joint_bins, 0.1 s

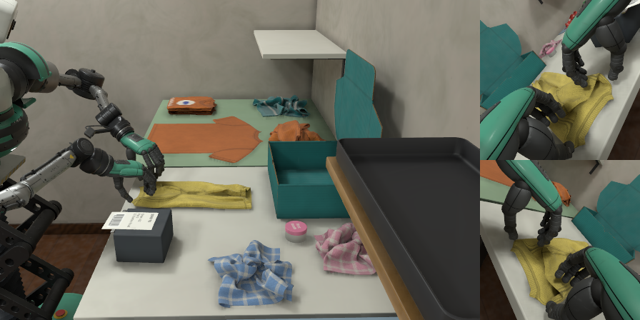R joints 62 54 -76 132 25 -55 53, 445 -33 839, 19 14 -97, 81 54 24, 37, tips 15 21 124, 21 73 125, 4 73 125, -13 74 122, -28 75 109. L joints 62 63 -75 133 28 -49 51, 450 78 839, 20 -14 -97, -82 52 -24, 38, tips 15 -21 124, 21 -73 125, 4 -73 125, -13 -74 122, -27 -76 110. Torso joints 206. Base. Camera 706 -1149 1418, 2 92 -40, 100 -2 0

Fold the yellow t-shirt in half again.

127 127 127 126 126 128 128 100 128 128 128 128 128 128 128 128 128 128 128 128 128 128 128 126 128 128 127 126 130 128 101 128 128 128 128 128 128 128 128 128 128 128 128 128 128 128 128 128 128 128
